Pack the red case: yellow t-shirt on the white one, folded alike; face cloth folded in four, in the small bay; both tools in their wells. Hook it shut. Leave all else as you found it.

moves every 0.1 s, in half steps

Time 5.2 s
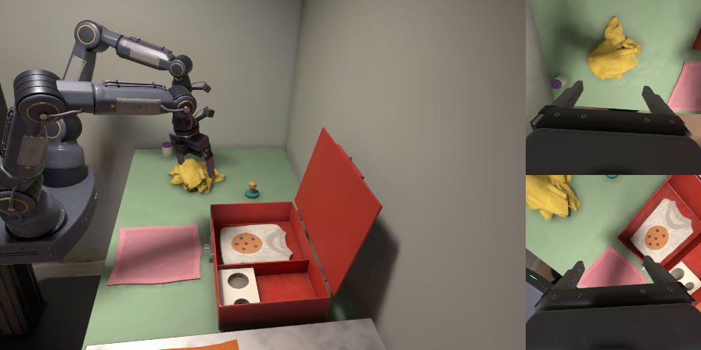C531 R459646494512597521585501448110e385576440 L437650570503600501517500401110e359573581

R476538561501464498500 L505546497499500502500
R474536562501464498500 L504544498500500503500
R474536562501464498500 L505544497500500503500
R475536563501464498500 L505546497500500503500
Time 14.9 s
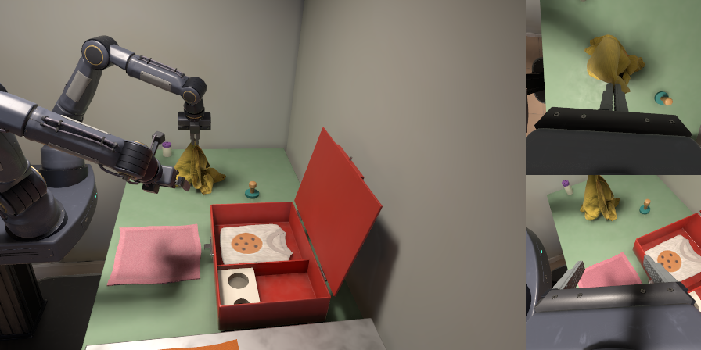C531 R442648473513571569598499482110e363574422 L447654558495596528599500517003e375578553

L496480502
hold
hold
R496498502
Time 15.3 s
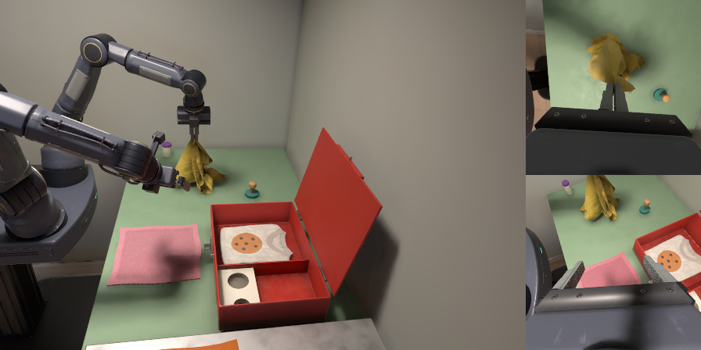C531 R442648473513571569598499482110e363574422 L447652558495597526599500517003e374577554

hold
hold
hold
hold
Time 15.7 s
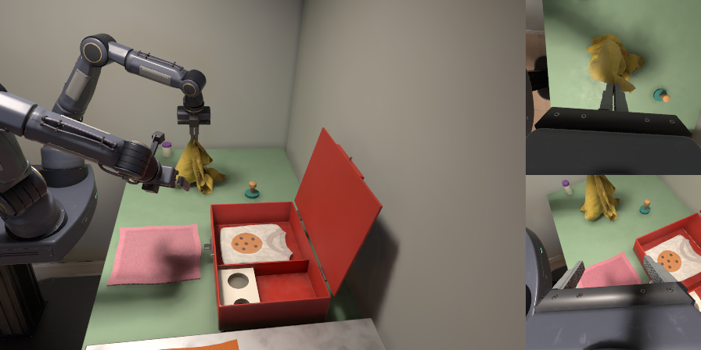C531 R442648473513571569598499482110e363574422 L447652558495596526599500517003e374577554

hold
hold
hold
hold
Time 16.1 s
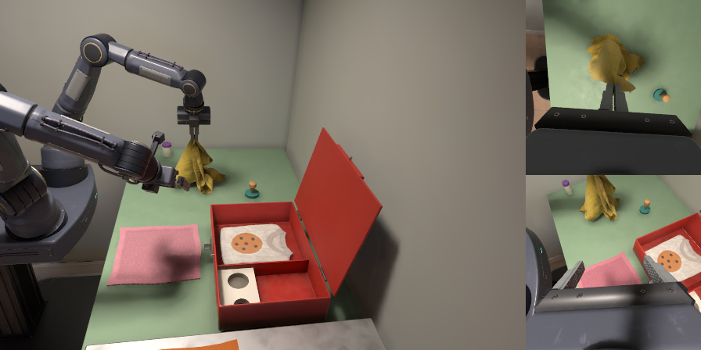C531 R442648473513571569598499482110e363574422 L447652558495596526599500517003e374577554

hold
hold
hold
hold
hold
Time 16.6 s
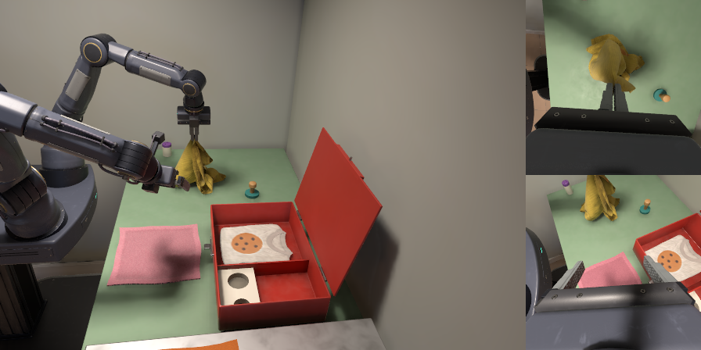C531 R442648473513571569598499482110e363574422 L447652558495596526599500517003e374577554

hold
hold
R499490502e505496494 L497490500e502492504
R499476502e505482494 L497476500e502478504
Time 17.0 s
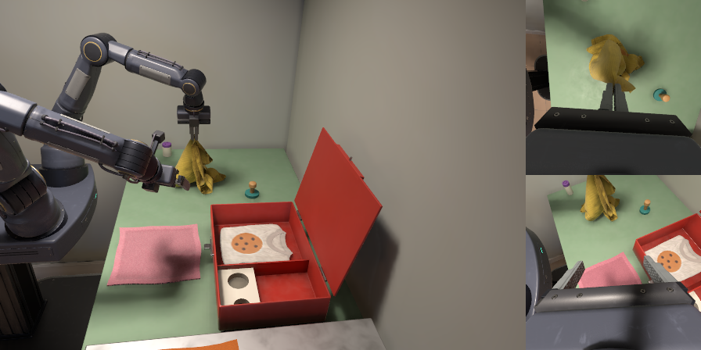C531 R442647473513571569598500482110e363573422 L447652558495596526599500517003e374577554

R497462500500500500500e504466495 L499462502e502464501
R496452502e502458501 L497452503e500458500
R497444503e500456503 L497444500e500456500
R497448503e500458500 L497448500e500458500
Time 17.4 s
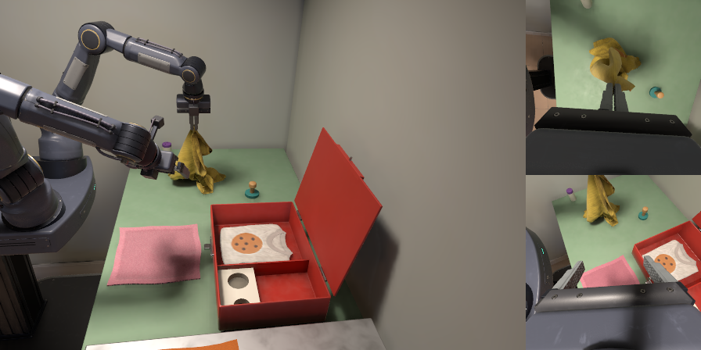C531 R442636473513571569598500482110e363565422 L447640558496597526599500517003e374568554

R497454500e503458500 L499454502e500458500
R497458500e504460498 L499460502e501458498
R499456502e504460498 L497458500e501458498
R497458500e504460498 L496458502e500460500
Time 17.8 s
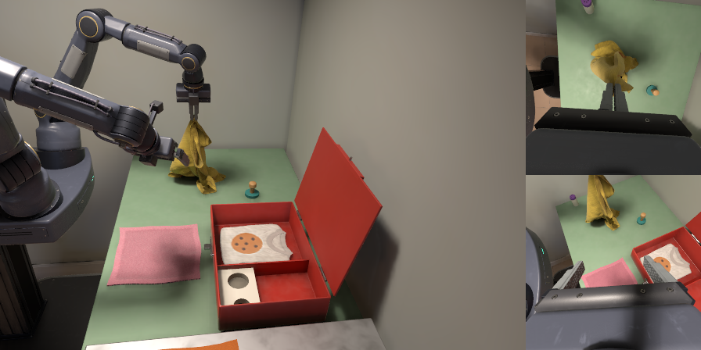C531 R442628473513571569598500482110e363555422 L447632558496596526599500517003e374559554

R497458500e503460500 L496458502e500460500
R497458500e503460500 L499458502e502460501
R497464503e507462498 L499464502e503460500
R497474503e508466497 L499474502e504464498
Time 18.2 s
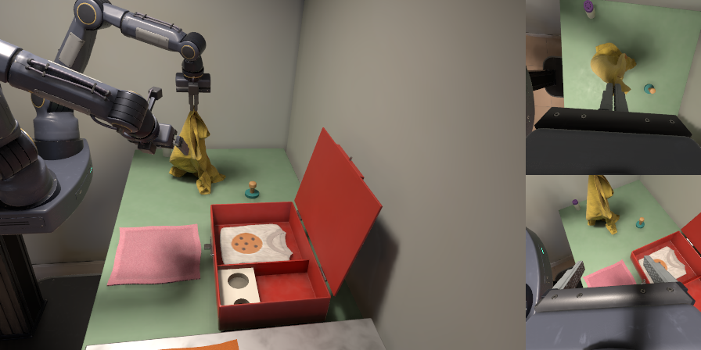C531 R442619473513571570598500482110e363546422 L447623558496596526599500517003e374550554

L497488500
hold
hold
hold
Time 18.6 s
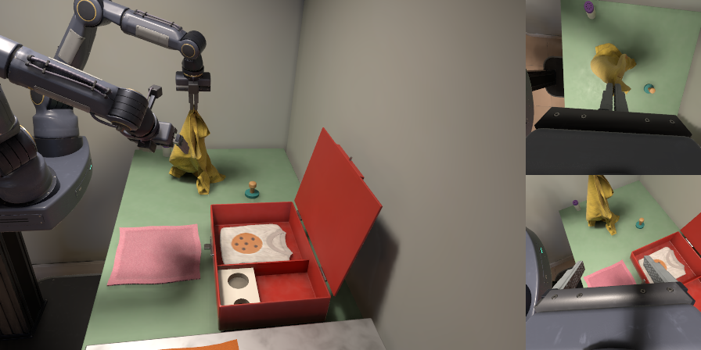C531 R442618473513571569598500482110e363544421 L447622558495596526599500517003e374548554

hold
hold
R498516509506498500500 L493470502487500497500
R499534517511496499500 L489442501475500495500
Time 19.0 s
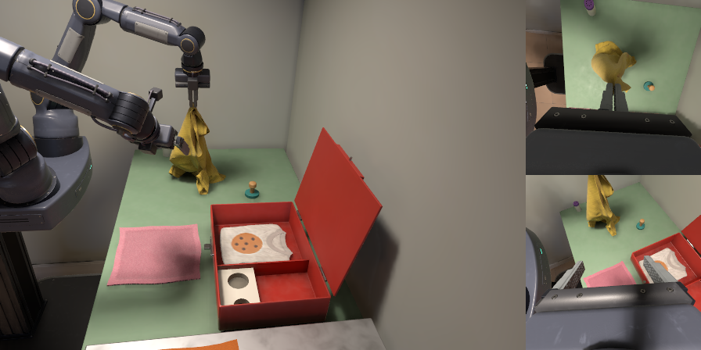C531 R442620473513570571598500482110e364545421 L447620558496597522599500517003e373547556

R498542524511494499500 L487430502473500495500
R499542523511496499500 L489430501473500495500
R497542521513496498500 L490428499473500495500
R499540520513496498500 L487428500473500495500
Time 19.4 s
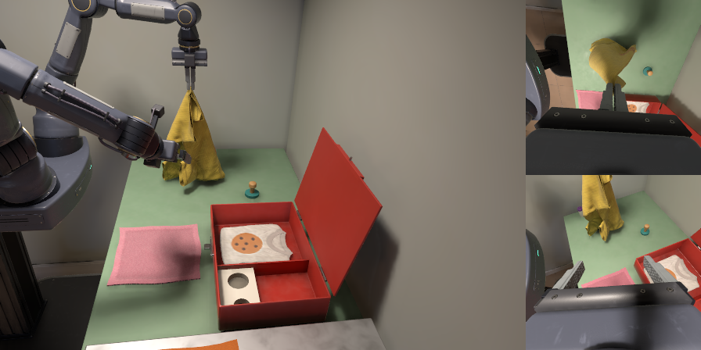C531 R442629478511563577599501486110e372550416 L445605558500600502599499517003e366543564

R499542523511496499500 L487428500471500497500
R499542523510496498500 L489428501471500497500
R499540520511494496500 L490430499473500495500
R497538519513496498500 L490432499474500494500
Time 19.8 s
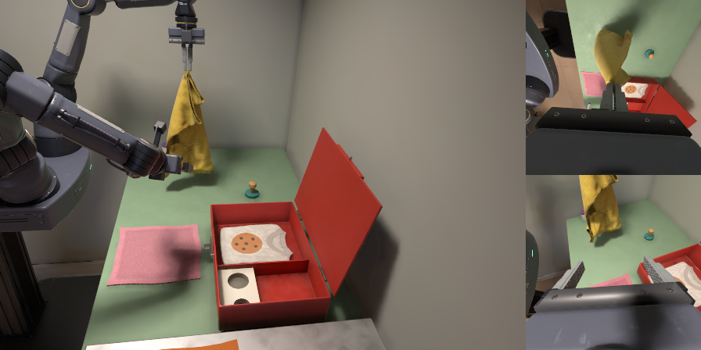C531 R443639483508554583600500490110e380557411 L443588557504598479599499517003e363542570

R498522512 L492458501484500497500
hold
R499498502
hold
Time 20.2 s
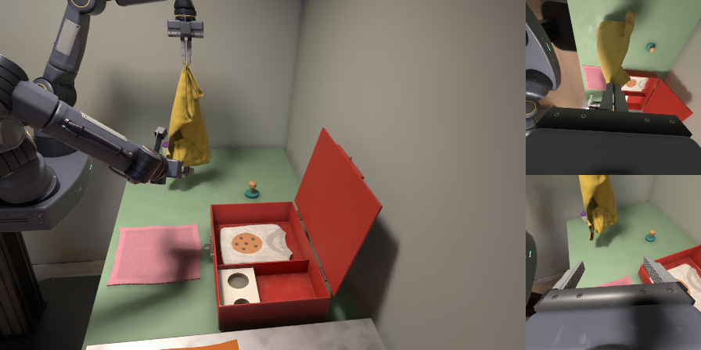C531 R443641484508553584600500490110e383560409 L442585557505597474599500517003e362542571

hold
hold
hold
hold
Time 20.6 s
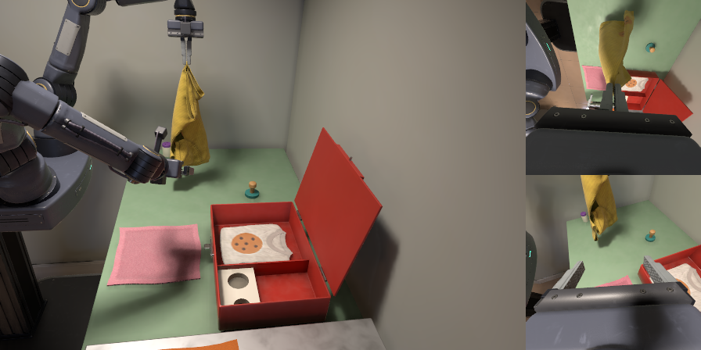C531 R443641484508553584600500490110e383560409 L442585557505597474599500517003e362542571

hold
hold
hold
hold
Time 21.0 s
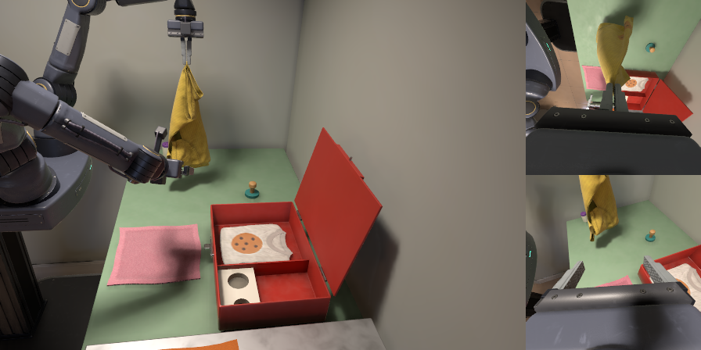C531 R443641484508553584600500490110e383560409 L442585557505597474599500517003e362542571

hold
hold
hold
hold
